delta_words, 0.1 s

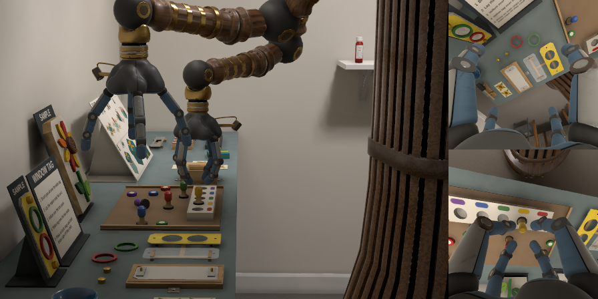R -75 459 1882, -1 100 -8, -59 -7 -80, 50, tips 0 -35 178, 35 0 179, 0 35 179, -34 0 179. L -192 286 1503, 0 100 0, -20 0 98, 195, tips 0 110 179, 110 0 179, 0 -110 179, -110 0 179. Base. Camera 1365, 0 20 98, 100 0 0

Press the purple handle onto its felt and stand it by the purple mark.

R left 15 up 11 away 4 tipnear 4 ccw 8 open 1t500500500i500500500m500500500r499500499 L right 0 B500500500
